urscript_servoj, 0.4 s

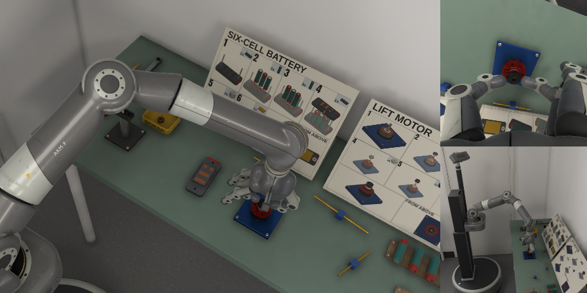R joints 2 65 -64 80 35 85 164, 575 -395 872, 0 0 -100, -19 98 0, 28, tips 0 -26 158, 30 100 174, 0 25 161, -30 102 173. Torso joints 718. Camera -72 -502 1984, 54 22 -81, 50 -86 10
servoj([0.0333, 1.1315, -1.1174, 1.3925, 0.6055, 1.4811, 2.8613])
rq_move(209)
set_thumb([0.000, -0.026, 0.158])
set_index([0.030, 0.100, 0.174])
set_middle([0.000, 0.025, 0.161])
set_ring([-0.030, 0.102, 0.173])
set_torso([0.718])

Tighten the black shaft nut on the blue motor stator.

servoj([0.0593, 1.0896, -1.0488, 1.3906, 0.5567, 1.4331, 2.6145])
rq_move(207)
set_thumb([0.000, -0.027, 0.158])
set_index([0.030, 0.124, 0.158])
set_ring([-0.030, 0.122, 0.159])
